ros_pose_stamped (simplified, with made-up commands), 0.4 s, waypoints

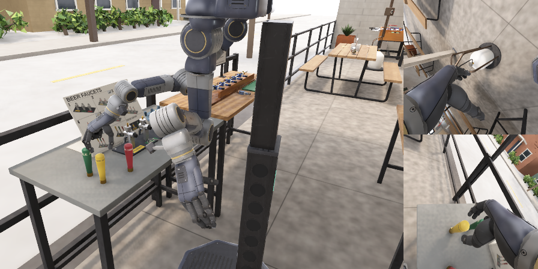R 475 215 160, 0 0 -100, 79 62 0, 51, tips 15 14 125, 23 80 125, 6 80 125, -10 40 66, -21 39 59. L -28 463 213, -58 -43 -69, 5 -87 50, 96, tips 15 12 123, 21 -106 124, 4 -106 125, -13 -107 122, -28 -104 102. Base. Camera -182 1053 682, 27 -87 -42, -95 -30 3
right_pose: {position: {x: 0.4753, y: 0.2152, z: 0.1599}, orientation: {x: -0.436, y: -0.900, z: 0.000, w: 0.001}}
right_gripper: {position: 0.0513}
right_thumb: {thumb_x: 0.0145, thumb_y: 0.0138, thumb_z: 0.1248}
right_index: {index_x: 0.0234, index_y: 0.0799, index_z: 0.1252}
right_middle: {middle_x: 0.0060, middle_y: 0.0802, middle_z: 0.1253}
right_ring: {ring_x: -0.0103, ring_y: 0.0403, ring_z: 0.0661}
right_little: {little_x: -0.0213, little_y: 0.0387, little_z: 0.0593}
left_pose: {position: {x: -0.0285, y: 0.4634, z: 0.2130}, orientation: {x: 0.917, y: -0.057, z: -0.303, w: 0.251}}
left_gripper: {position: 0.0960}
left_thumb: {thumb_x: 0.0150, thumb_y: 0.0120, thumb_z: 0.1231}
left_index: {index_x: 0.0211, index_y: -0.1057, index_z: 0.1242}
left_middle: {middle_x: 0.0040, middle_y: -0.1062, middle_z: 0.1253}
left_ring: {ring_x: -0.0125, ring_y: -0.1069, ring_z: 0.1215}
left_little: {little_x: -0.0281, little_y: -0.1044, little_z: 0.1022}
base: {forward: 0.0000, left: 0.0000, turn_left: 0.000}

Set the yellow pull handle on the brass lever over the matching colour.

right_pose: {position: {x: 0.4839, y: 0.2160, z: 0.1186}, orientation: {x: -0.433, y: -0.902, z: -0.002, w: -0.002}}
right_gripper: {position: 0.0514}
right_thumb: {thumb_x: 0.0146, thumb_y: 0.0136, thumb_z: 0.1248}
right_index: {index_x: 0.0234, index_y: 0.0801, index_z: 0.1253}
right_middle: {middle_x: 0.0060, middle_y: 0.0803, middle_z: 0.1252}
right_ring: {ring_x: -0.0103, ring_y: 0.0403, ring_z: 0.0663}
right_little: {little_x: -0.0210, little_y: 0.0388, little_z: 0.0594}
left_pose: {position: {x: -0.0283, y: 0.4635, z: 0.2129}, orientation: {x: 0.918, y: -0.056, z: -0.303, w: 0.251}}
